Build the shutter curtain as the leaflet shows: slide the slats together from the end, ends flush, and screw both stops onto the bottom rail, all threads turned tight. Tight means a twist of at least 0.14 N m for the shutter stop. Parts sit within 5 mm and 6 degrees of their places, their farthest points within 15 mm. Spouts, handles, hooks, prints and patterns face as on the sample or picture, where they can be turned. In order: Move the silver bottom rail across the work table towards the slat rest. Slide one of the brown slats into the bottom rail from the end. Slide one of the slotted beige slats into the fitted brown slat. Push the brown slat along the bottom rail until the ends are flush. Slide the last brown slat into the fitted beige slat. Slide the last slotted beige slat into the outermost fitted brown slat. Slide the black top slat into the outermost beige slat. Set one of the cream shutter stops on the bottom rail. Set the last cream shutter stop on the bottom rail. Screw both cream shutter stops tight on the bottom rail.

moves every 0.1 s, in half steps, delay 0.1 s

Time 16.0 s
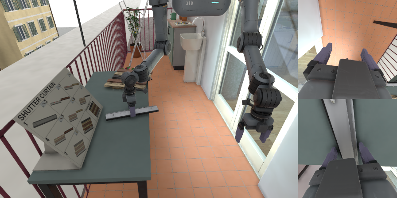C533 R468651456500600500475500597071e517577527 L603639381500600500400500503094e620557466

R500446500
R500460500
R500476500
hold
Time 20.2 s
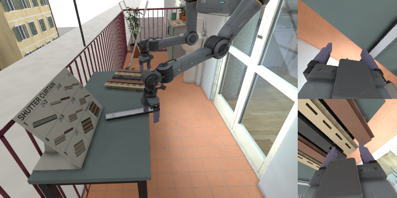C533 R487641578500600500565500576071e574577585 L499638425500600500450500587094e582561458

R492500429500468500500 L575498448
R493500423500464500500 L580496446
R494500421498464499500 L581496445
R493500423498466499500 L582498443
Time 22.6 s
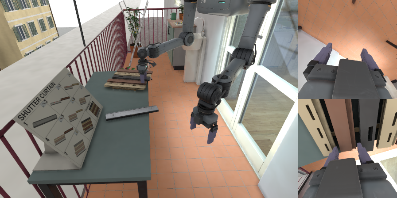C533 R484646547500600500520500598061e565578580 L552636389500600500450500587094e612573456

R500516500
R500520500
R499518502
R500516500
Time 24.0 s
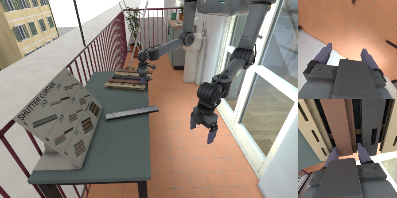C533 R484652547500600500521500598055e565577577 L552636389500600500450500587094e612573456

R500500500500500500490
R500492500500500500490
R500476500500500500490
R503462499
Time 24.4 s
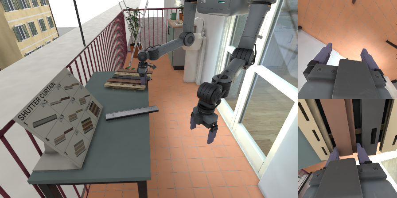C533 R484650547500600500520500598055e566578578 L552636389500600500450500587094e612573456

R507452495
R529458484500496500500
R559476469500492500500
R581492458500488500500
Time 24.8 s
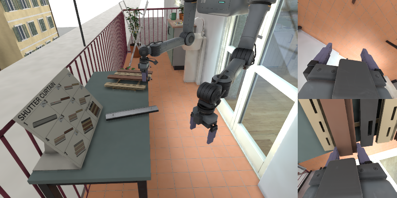C533 R491641543500600500518500598055e569578584 L552636389500600500450500587094e612573456

R592498451500488500500
R596500448500488500500
R596500448500486500500
R596500448500486500500
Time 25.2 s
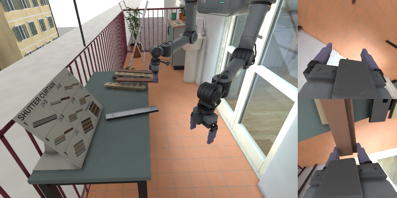C533 R512641532500600500508500600055e575577592 L552636389500600500450500587094e612573456

R596500448500486500500
R594500447500486500500
R594500447498486499500
R594498447498488499500
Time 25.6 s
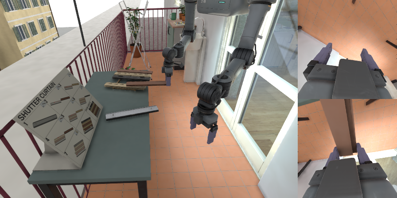C533 R533641520500600500497500600055e573576598 L552636389500600500450500587094e612573456

R597498446500488500500
R596500448500486500500
R596500448498486499500
R597500446498486499500
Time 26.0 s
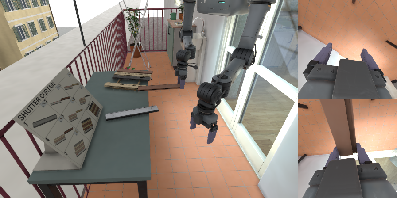C533 R554641509500600500487500599055e568577595 L552636389500600500450500587094e612573456

R596500448500486500500
R589504451500488500500
R579514457500490500500
R560528467500492500500
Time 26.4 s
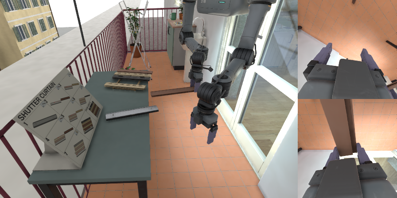C533 R574643498500600500478500598055e568578584 L552636389500600500450500587094e612573456

R533544482498494499500
R513550493
R504544500
R500528500
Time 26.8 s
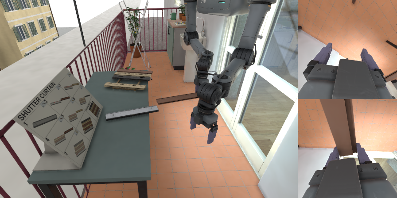C533 R579653496501600500475500597055e576577581 L552636389500600500450500587094e612573456

R498512499
hold
R500500500
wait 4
R493500501503500502500
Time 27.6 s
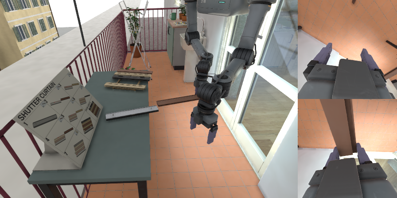C533 R579655496500600500475500597055e577577581 L552636389500600500450500587094e612573456

R487500499507500504500
R483500497508500502500
R483500497506500501500
R488500498
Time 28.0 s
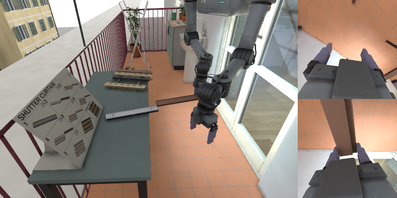C533 R576655495499600505475495597055e574577577 L552636389500600500450500587094e612573456

R488500498
R488502498500500500500
R490502497
R497500498
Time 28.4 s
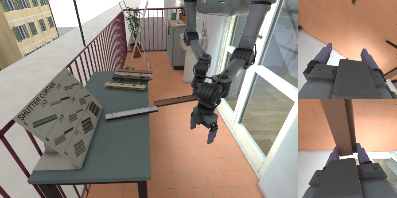C533 R574655495499600505475495597055e574577577 L552636389500600500450500587094e612573456

R498500499
hold
hold
R486500497
R472500493
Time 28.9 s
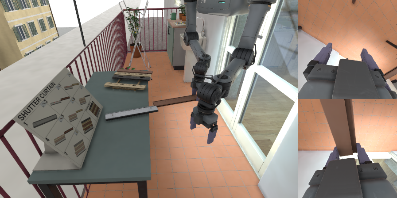C533 R573655495499600505475495597055e574577577 L552636389500600500450500587094e612573456

R464500491
R465500492
R467500493
R464500491
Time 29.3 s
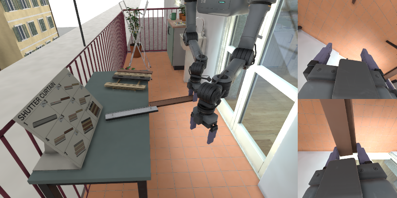C533 R565655493499600505475495597055e572577575 L552636389500600500450500587094e612573456

R454500488496500500500
R440500485490500497500
R427500482
R421500481
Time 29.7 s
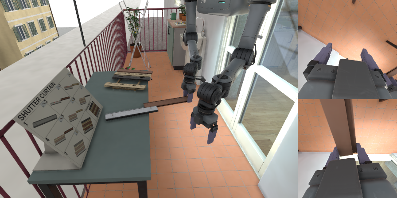C533 R554655490501600501475499597055e572577572 L552636389500600500450500587094e612573456

R416500478
R416500478
R418498479
R424498480
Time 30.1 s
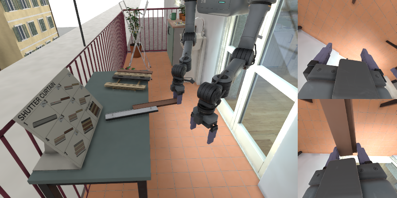C533 R536655485501600501475499597055e566575563 L552636389500600500450500587094e612573456

R442500486
R462500490e477496487
R481500496e485498498
Re495500502
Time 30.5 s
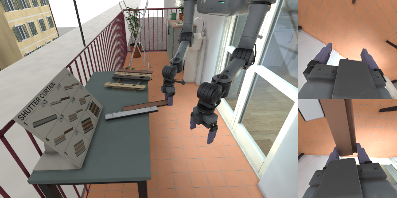C533 R524655482501600501475499597055e561574559 L552636389500600500450500587094e612574456

hold
hold
hold
R498498499500500500510
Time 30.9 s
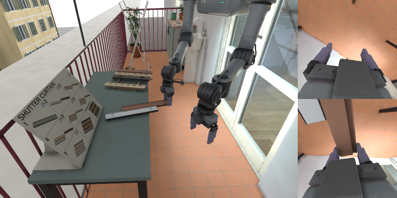C533 R524655483501600501475499597055e561574559 L552636389500600500450500587094e612573456

R500500500500500500508
R500500500
R500500500
hold
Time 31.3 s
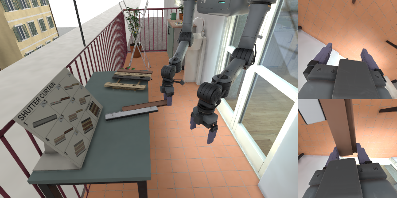C533 R524655483501600501475499597063e561574559 L552636389500600500450500587094e612573456

hold
R502500501
R510500503
R520500505
R533500507497500501500
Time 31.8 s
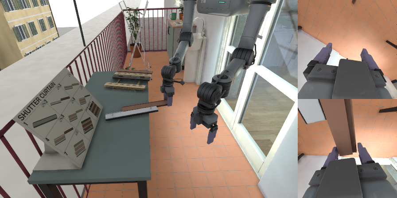C533 R525655483501600501475499597063e562574561 L552636389500600500450500587094e612573456

R538498510
R534500510
R523500508
R511500518
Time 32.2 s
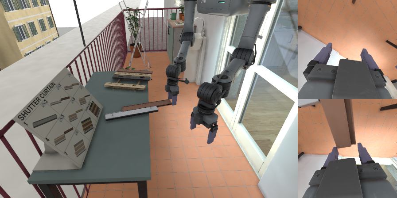C533 R533655485501600500475500597063e566576565 L552636389500600500450500587094e612573456

R501500531
R494500536
R491500529
R484500512
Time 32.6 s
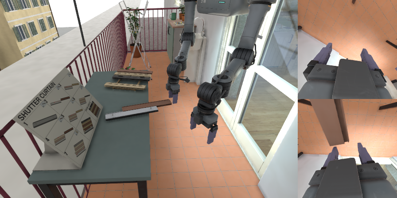C533 R533655491500600500475500597063e567577571 L552636389500600500450500587094e612573456

R477500501
R466500490
R456500489
R443500487
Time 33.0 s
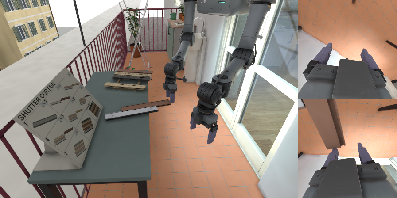C533 R527655491501600500475500597063e565576568 L552636389500600500450500587094e612574456

R438500484
R438498484
R446498486
R464500491
